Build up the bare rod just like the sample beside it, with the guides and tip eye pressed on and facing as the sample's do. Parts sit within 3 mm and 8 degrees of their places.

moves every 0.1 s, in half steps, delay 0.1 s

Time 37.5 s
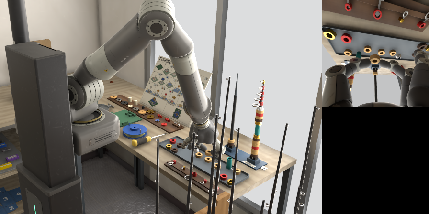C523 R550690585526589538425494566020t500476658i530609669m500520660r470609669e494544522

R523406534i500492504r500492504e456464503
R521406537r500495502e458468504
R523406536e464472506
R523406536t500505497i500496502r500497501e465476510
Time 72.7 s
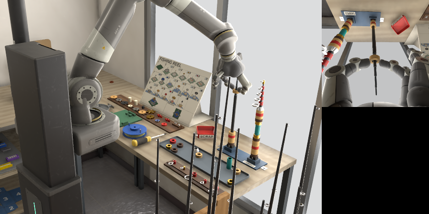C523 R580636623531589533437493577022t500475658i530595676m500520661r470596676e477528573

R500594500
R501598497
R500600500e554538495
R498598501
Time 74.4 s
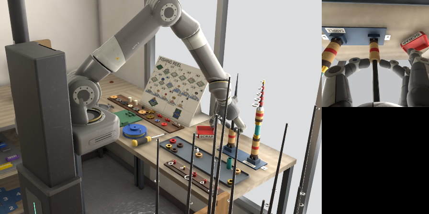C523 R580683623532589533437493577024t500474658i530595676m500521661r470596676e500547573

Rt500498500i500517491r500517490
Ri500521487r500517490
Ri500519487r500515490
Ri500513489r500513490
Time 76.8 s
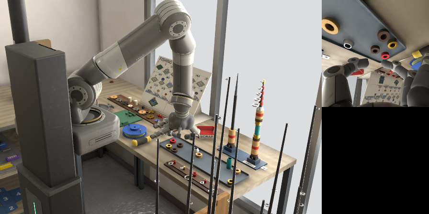C523 R523699631503589546402493519031t500471658i530625657m500526660r470623658e507551552

R500506500500500500500
R500500500
hold
R499502498
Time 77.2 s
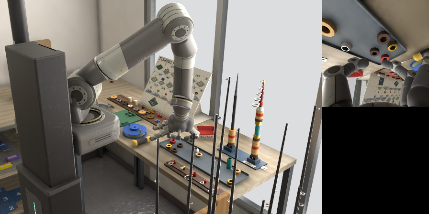C523 R523701631503589546402493519031t500471658i530625657m500526660r470623658e509554551

R499512498
R500524500
R500528500
R500524500
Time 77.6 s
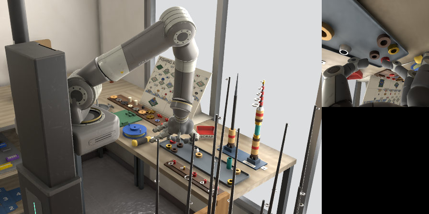C523 R523705631502589546402493519031t500471658i530625657m500526660r470623658e511557551

R497514499
R500504500
hold
hold
Rt500504500m500496500
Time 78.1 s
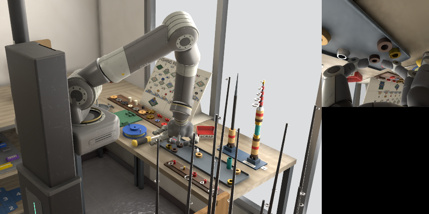C523 R523707631502589546402493519031t500471658i530625657m500526660r470623658e514560550

Rt500505500m500495500
Rt500505500
Rt500504500m500495500
Rt500503500m500495500
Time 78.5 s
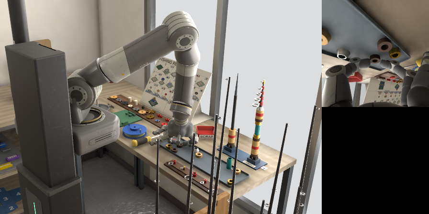C523 R523707631502589546402493519023t500475658i530625657m500522660r470623658e514560550

Rt500498500m500499500
Rt500500499i500498501m500498499r500500499
Rt500502498i500494505m500495497r500497502
R500498500t500505497i500493506m500492496r500493506
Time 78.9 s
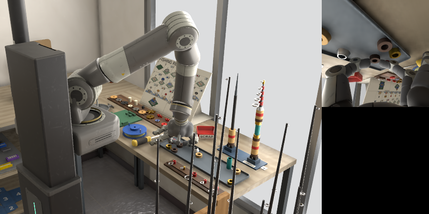C523 R523707631503589546402493519021t500475658i530624657m500520660r470623659e514560550

R500482500t500505498i500492506r500492506
R500462500i500492506r500494505
R504440498i500492506r500494504
R509424496i500492505r500493504
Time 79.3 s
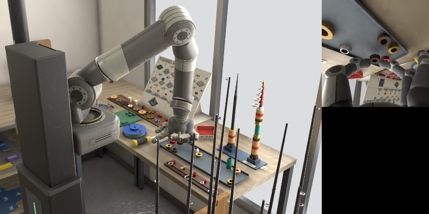C523 R523702631503589546402493519021t500476658i530614665m500520660r470612667e511556551

R520414492i500492505
R530408490i500492505r500494504
R541406485i500492505r500493504
R549408482i500492505
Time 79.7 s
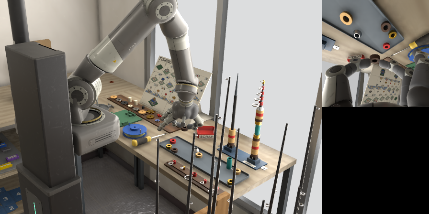C523 R528682629503589546402493519021t500476658i530605671m500520660r470605671e496539554

R551410481i500492504r500497501
R553410481r500498501
R553408481r500497501
R551408481i500497501r500496502
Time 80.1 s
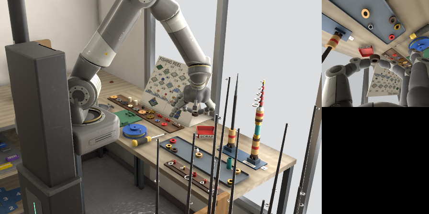C523 R538664625503589546402493519021t500476658i530597675m500520660r470600674e482529557

R551410483
R551410483r500497501
R551410481e485492489
R551408481e491496489
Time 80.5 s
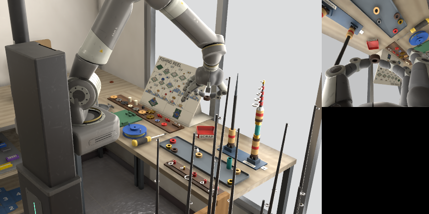C523 R549644621503589546402493519021t500476658i530594676m500520660r470596676e474525556

R553408481e495498493
R552410485e502500495
R557418492
R563428500
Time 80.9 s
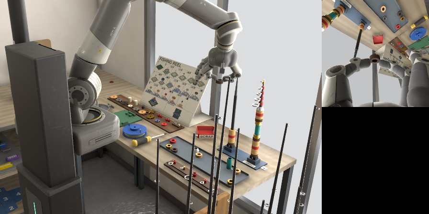C523 R560623617503589546402493519021t500476658i530594676m500520660r470595676e472524555

R567450516
R565474532
R556492536
R540502529
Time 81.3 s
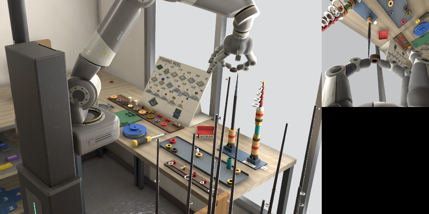C523 R576611620502589546402493519021t500476658i530594676m500520660r470595676e481529556

R519504516
hold
hold
hold
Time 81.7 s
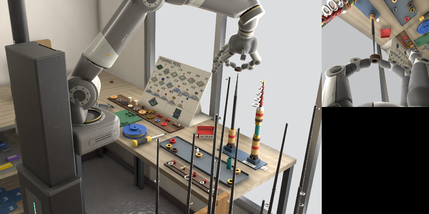C523 R579612623502589546402493519021t500476658i530594676m500520660r470595676e487532558

R503518501499500498500
R503536501
R501550502e511508495
R500556500
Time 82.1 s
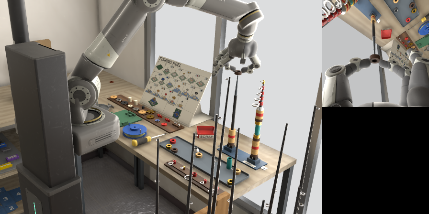C523 R580616623503589545402494519021t500476658i530594676m500520660r470595676e487533559

R501562497
R500568500
R499572503
R500572500
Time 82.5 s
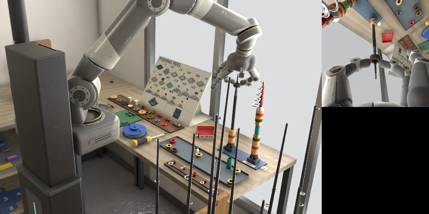C523 R580630623503589546402493519021t500476658i530594676m500520660r470595676e491535558

R499574498e524520496
R499578498e526524496
R500588500e527526508
R501594502e529530518
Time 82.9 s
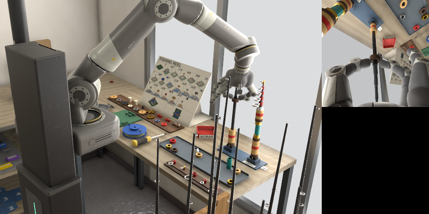C523 R580649623503589546402493519021t500476658i530594676m500520660r470595676e496540558

R498596501
R499594498
R501584497
R500572500
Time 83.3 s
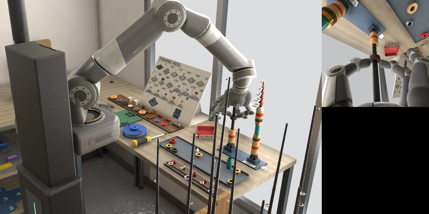C523 R580667623503589546402493519021t500476658i530594676m500520660r470595676e504548561

R500552500e515522515
R499532498
R500514500
hold
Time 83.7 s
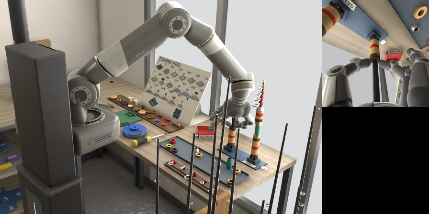C523 R580680623503589546402494519021t500476658i530594676m500520660r470595676e508554564

hold
hold
Rt500504498m500494498
Rt500501499m500498499
Rt500499500m500501500
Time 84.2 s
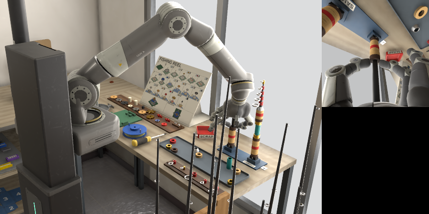C523 R580680623503589546402494519021t500476658i530594676m500520660r470595676e509554564

Rt500497500m500502500
Rt500496500m500504500
Rt500496500i500506497m500506500r500505497
Ri500518491r500516491
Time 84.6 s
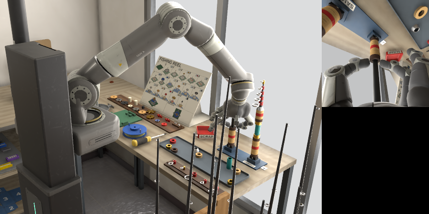C523 R580680623503589545402494519026t500473658i530594676m500522660r470595676e508554564

Rt500499500i500520489r500520488
Ri500519488r500520488
Ri500512491r500513491
Ri500510491r500510493
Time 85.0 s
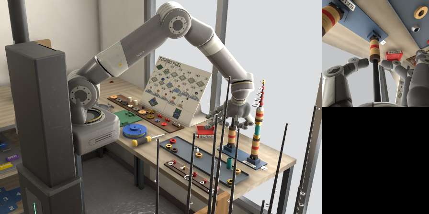C523 R580680623503589546402494519031t500471658i530615665m500526660r470616664e509554564

Ri500507494r500506495
R498500496r500505496
R495494478i500503498
R489488457
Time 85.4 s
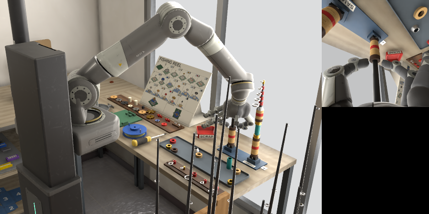C523 R580680623503589545402494519031t500471658i530624657m500526660r470624658e508554564

R474486442500496500500
R456490440500492500500
R430504470500484500500
R409518505500476500500e485482485
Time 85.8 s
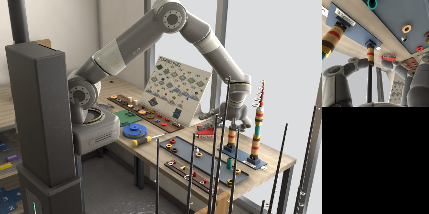C523 R572678611502589546401494515031t500471658i530625657m500526660r470625657e505548557

R401524523501474502500
R402524525499474503500
R402524525498474501500
R401524528500474500500
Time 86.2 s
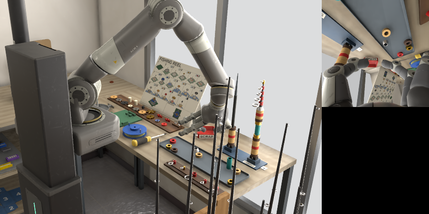C523 R551683616493589545400494495031t500471658i530625657m500526660r470625657e501545556

R400524526501474502500e497498503
R402524525499474503500e500500504
R402524525499474503500e500502515
R405526526501474502500e496500532
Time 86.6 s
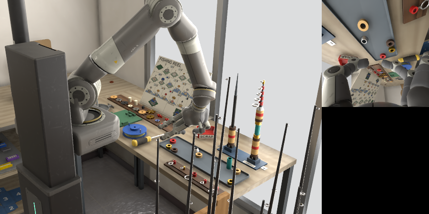C523 R531688621485589543403494478031t500471658i530625657m500526660r470625657e500543557

R414534522501478502500
R428542519500480500500
R455544512500488500500
R481538506
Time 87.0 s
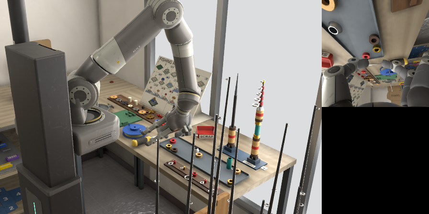C523 R511697626477589539409494460031t500471658i530625657m500526660r470625657e501546563

R494522500
hold
R500500500
hold
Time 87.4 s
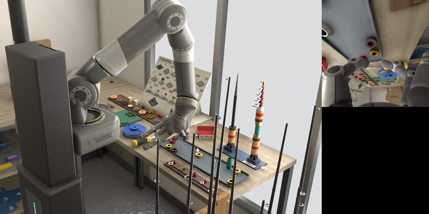C523 R510701627476589539409493460031t500471658i530625657m500526660r470625657e505550564

R502500499500498500500
hold
R500506500
R501520502
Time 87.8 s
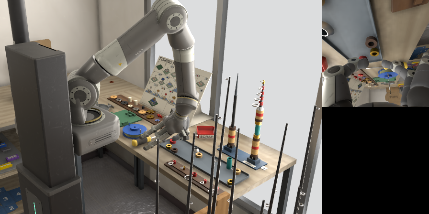C523 R510701626476589539409493459031t500471658i530625657m500526660r470625657e505550564

R501528502
R498528501
R498520501
hold
